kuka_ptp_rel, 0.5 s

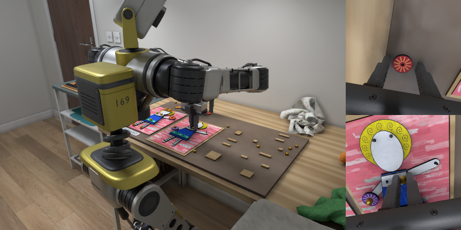R joints 81 10 -102 99 79 -78 87, 355 28 44, 0 0 -100, 8 -100 0, 12. L joints 82 13 -106 52 95 -72 -46, 565 115 24, 0 0 -100, -100 -8 0, 46. Torso joints 391. Base. Camera -427 -668 555, 63 67 -40, 72 -70 -3

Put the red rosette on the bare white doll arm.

R: PTP_REL {A1 0.16, A2 0.01, A3 0.10, A4 0.18, A5 0.08, A6 -0.18, A7 0.14}
R: GRIP(26.9)
L: PTP_REL {A1 0.06, A2 0.07, A3 -0.01, A4 0.22, A5 -0.05, A6 0.03, A7 0.15}
L: GRIP(29.1)
